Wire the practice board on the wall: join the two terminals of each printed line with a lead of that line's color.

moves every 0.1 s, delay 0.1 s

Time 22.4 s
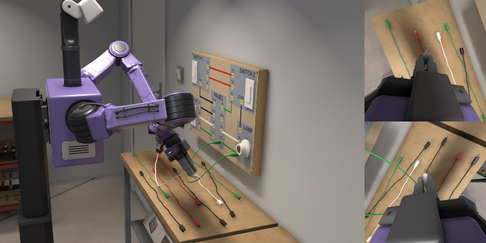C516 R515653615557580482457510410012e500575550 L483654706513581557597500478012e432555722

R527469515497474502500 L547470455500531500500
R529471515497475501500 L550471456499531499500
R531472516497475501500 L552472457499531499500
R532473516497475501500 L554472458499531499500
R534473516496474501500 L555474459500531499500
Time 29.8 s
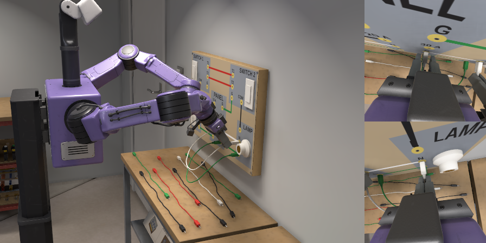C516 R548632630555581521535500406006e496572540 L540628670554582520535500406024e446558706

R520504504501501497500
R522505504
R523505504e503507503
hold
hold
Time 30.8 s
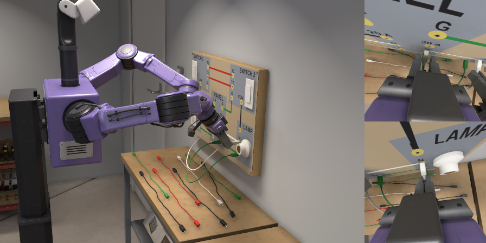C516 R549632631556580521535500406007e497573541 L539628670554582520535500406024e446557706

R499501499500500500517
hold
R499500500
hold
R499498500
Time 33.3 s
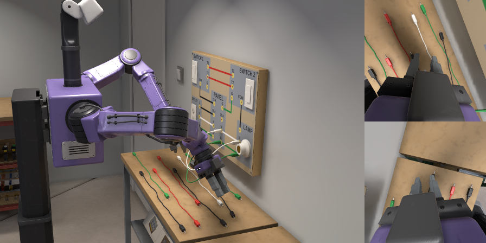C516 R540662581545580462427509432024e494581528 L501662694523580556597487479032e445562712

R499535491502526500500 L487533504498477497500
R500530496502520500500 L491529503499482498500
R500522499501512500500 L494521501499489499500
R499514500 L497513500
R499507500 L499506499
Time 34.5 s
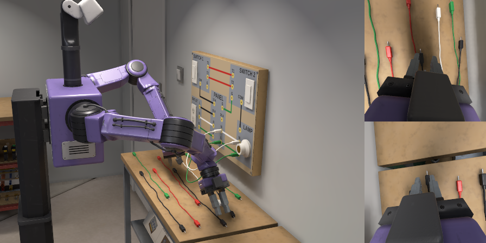C516 R540677578531581451409510459024e498591536 L496676696509581559598483508032e451574710

R500513499 L499513501
R500518499 L499517501500501501500
R500517500 L500516501
R500512500 L499512500
R500508500 L499507500
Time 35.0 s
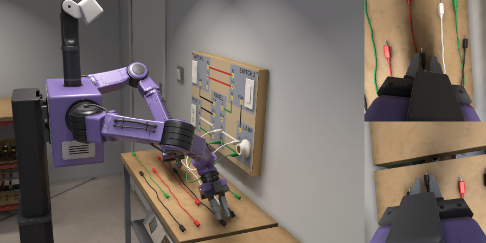C516 R540682578531581451409510459024e498594537 L496681696509581559598484507032e453578710

hold
L500501500
hold
R499500500500500500476 L500500500500500500468
hold
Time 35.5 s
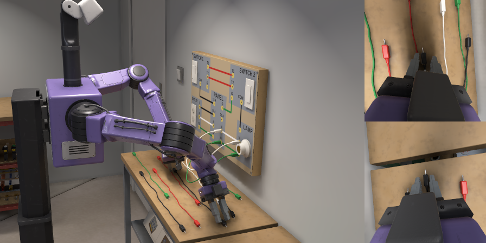C516 R540684578531581451409510459024e499595538 L496683696509581559598484507032e453579709

hold
R500500500
hold
L500501500
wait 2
L502502501500500500510
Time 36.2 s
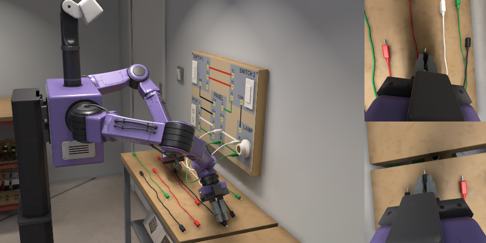C516 R540684578531581451409510459012e499595538 L496683696509581559598484507012e453579709

L503503501500500500506
L503504501
L502503501
hold
hold
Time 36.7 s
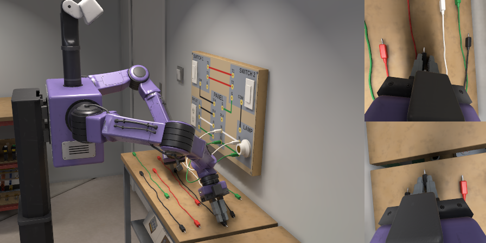C516 R540684578531581451409510459012e499595538 L497684696509581559598484507018e453580709

hold
L500500500500500499482
Le498502504
hold
hold
hold
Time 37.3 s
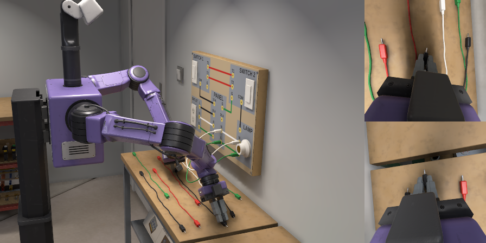C516 R540684578531581451409510459012e499595538 L497684696510580559598483507012e453581710

hold
R500494500 L500494500
R499487500 L500487500
R497476499 L497475498500501500500
R492469498501499499500 L492468495500502500500
R482468496502496499500 L480465489500505500500
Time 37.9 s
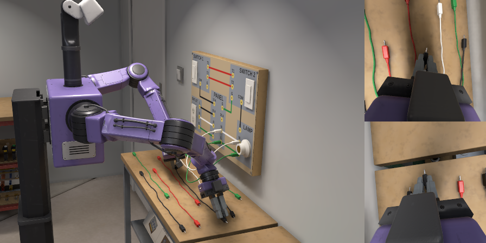C516 R540679578531582451409510459012e498592536 L497679696510581558598483507012e452578710

R471471495503493499500e488485472 L469466482500508501500
R464473496504490498500e485487469 L463464474500512501500
R463473501505488498500e484488470 L464460469500515500500
R469470509505486497500e486488476 L472453465500517500500
R476467518506484498500 L483447464500518500500
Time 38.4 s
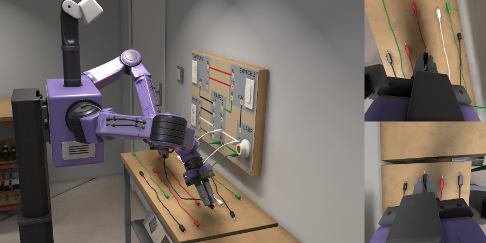C516 R526666577540583461416516448012e493585524 L483662686520581556598483491012e446564712

R486465527507483497500 L496442462501518500500
R493465532507482497500 L506441461501519500500
R499466534508481497500 L514442460500519500500
R503468535508479497500 L521443460500520501500
R507469535509478496500 L527445460500520500500
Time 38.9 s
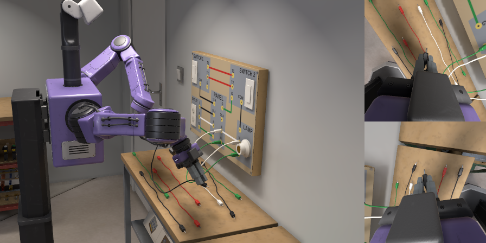C516 R522650589551584483434526429012e489580519 L483637669535581548591483463012e438548708

R509470536510477496500 L531446460500520500500
R512470535511476496500 L535448462500520500500
R514471535511476496500 L539450463500521500500
R516471533511475495500 L544453464500521499500
R518472532511474495500 L549456466500521499500
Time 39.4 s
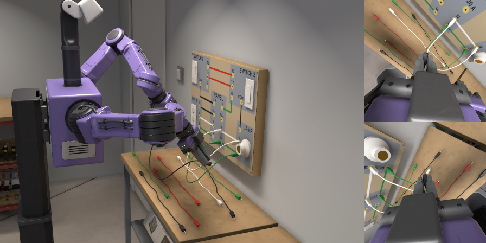C516 R526637605557581515464540416012e486579515 L498614652547581536576484437012e434540702

R520472531511474495500 L553460468499520499500
R521473530511474496500 L556464469499520499500
R522473530511474496500e498507496 L560468471500520499500
R524473529511475496500e501508499 L562471474500519499500
R525474528511476496500 L563475477500518499500
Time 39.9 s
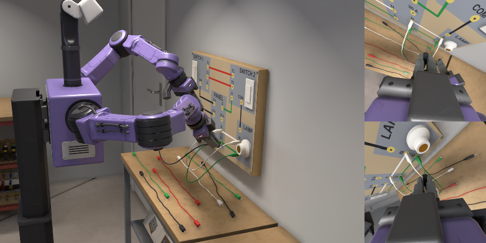C516 R535625619550572548502555417012e483581512 L522597637556581519553483417012e440542694

R526476526510478496500 L561478480499516499500
R527481523508483497500 L555484487500513499500
R527487519506489498500 L546489495500509498500
R522493513503494499500 L533495501
R516497508 L521498505
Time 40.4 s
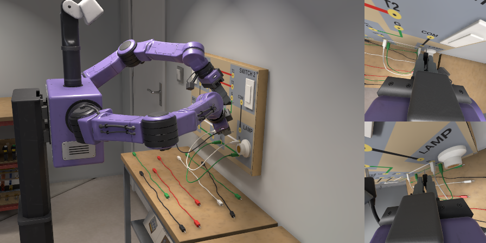C516 R547616629537563569526564428012e487582516 L546589630559581507535483408012e449550682

R508499504 L510501504
L504500502500500500500
hold
hold
hold
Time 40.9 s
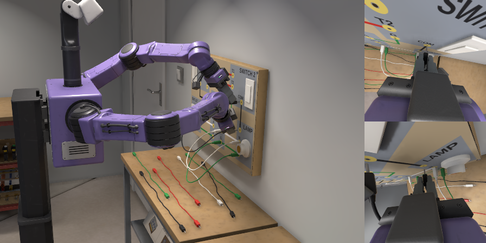C516 R550616630536562569527564428012e489582519 L550588631559580507534483408012e451553679

hold
hold
R500499500
R501499500
R503499501 L501500501
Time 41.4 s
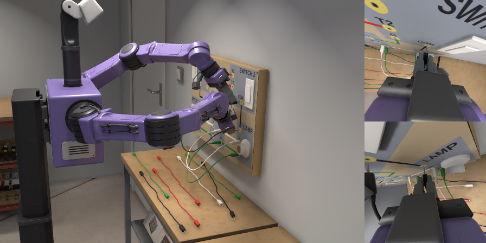C516 R550616630536563569527564428012e489582519 L550589631559580507534483408012e451553679

R505500503 L503500501500499499500
R507500504 L506500502
R509500504 L508500503
R511501504 L510501505
R512502504 L511502506
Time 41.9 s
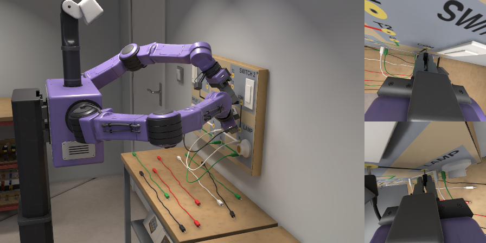C516 R553616631536563569527564428012e490582521 L552589632559580507535482408012e452554678

R516503505 L514502508501500499500
R520505506501502499500 L518504509501500498500
R522506507 L520505510
R525507508501503498500 L522506511501499498500
R523507507 L520506511
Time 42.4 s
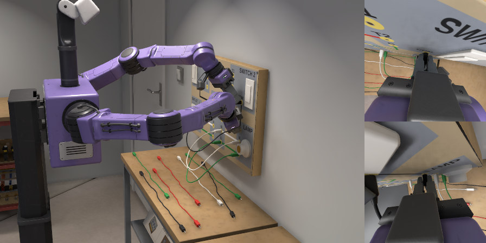C516 R555616632535562570527565429012e492583524 L555589633560580507534482408012e454558675

hold
L519506511
hold
hold
R514504505500502499500 L513504508
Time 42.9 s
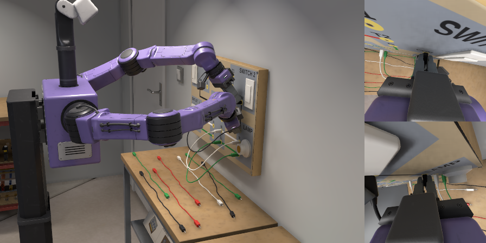C516 R555616632535563570527565429012e493583525 L555589633559580507534483408012e454559674

R508502502500501499500 L506503504500499499500
R503501500 L502501502
R500500500501501500512 L499501501500500500512
R500500500 L499500501
R499500501500500500500 L499500501
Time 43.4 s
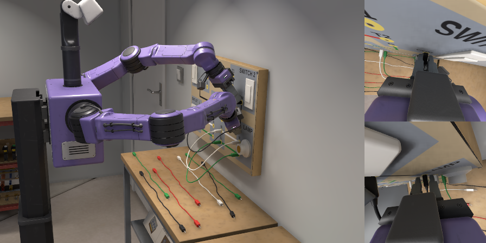C516 R556616632535562570527565429024e492582523 L555589633560580507535482408024e453556676

R498499499 L498499499
R497498498 L497498498
R495497494 L494496497
R492496491 L490493498
R486495484500501500500 L480491502500498500500
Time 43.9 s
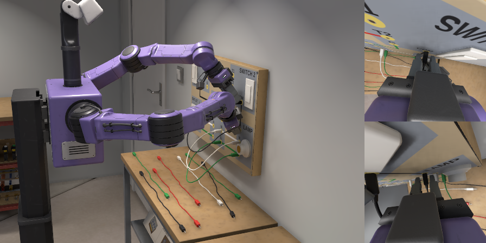C516 R554615631535563570527565428024e491582522 L553588632560580507535483408024e453555677

R479498479500501500497 L470492510500496501497
R475507474499502500500 L462500523500492501500
R474519472498503501500 L458510537500488502500
R476530473498504502500 L458522547501485502500
R478538476497505502500 L458530551501483503500
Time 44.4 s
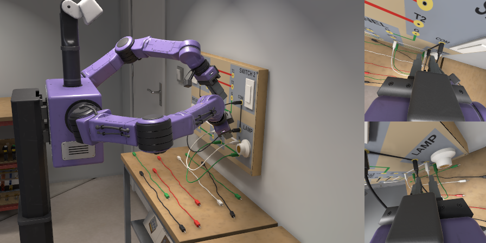C516 R545618621537563568524564427021e484583512 L539588641558580514544483412021e446548688

R478541479497507502500 L458536551501482503500
R477542481496508502500 L457538549501481503500
R476542484496509502500 L457540548501481503500
R476541488495510502500 L457540548501480503500
R475541491494512503500 L457541548501480503500
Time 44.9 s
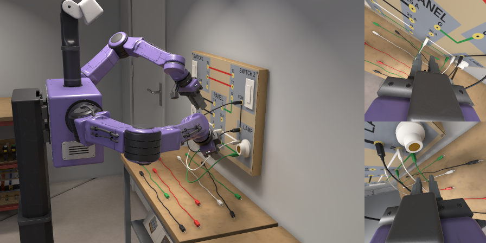C516 R535636612543568560514561422021e476588504 L521604663550582529567486427021e437544705

R474540493493513503500 L457542547501480504500
R472539496492515503500e510509508 L458542547501480503500e490503514
R472536498492516503500 L458542546501480503500e487510525
R471533501491518504500 L457542546501481503500
R471530504491519504500 L456541547500481503500
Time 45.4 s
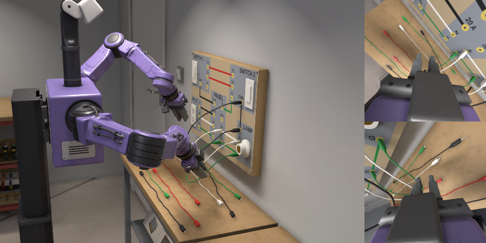C516 R523654610550576542493552415021e479592506 L503622683536583543586489450021e430546716

R471527507490520504500 L456540548501481503500
R471525508490522504500 L456539547501481503500
R473522510489523505500 L456539546501481503500
R474520511489524505500 L457538546501481503500
R475517514488524505500 L457538546501481502500
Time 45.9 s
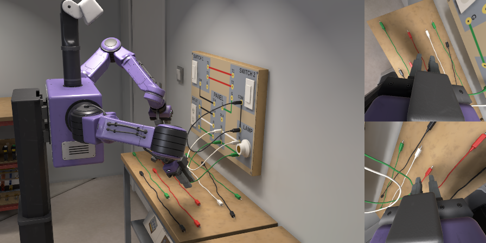C516 R510665613554583513462538416021e493593524 L484640704519583552597493476021e423552727

R476515516488525505500 L457538546501481502500
R476512518488525506500 L456538546501481502500
R476510519488525506500e506510565 L456537546501482503500
R477508519487525506500e500513563 L456537546501482503500
R477506519487526505500 L456536545501482503500
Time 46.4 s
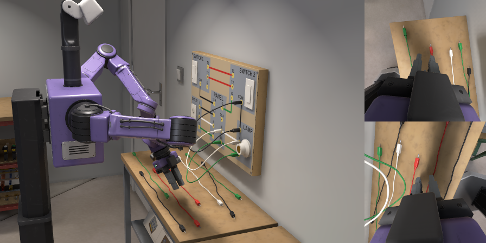C516 R500672621545587478430519431021e502595555 L465657725501583556600497504021e413560737

R477505520488526505500 L457536545501482502500e473524517
R478505520489524505500 L458536543501482502500e474524515
R480507517491521505500 L464533537501485502500e479523512
R485509513493516504500 L472529528501488502500
R491509508496510502500 L484521517
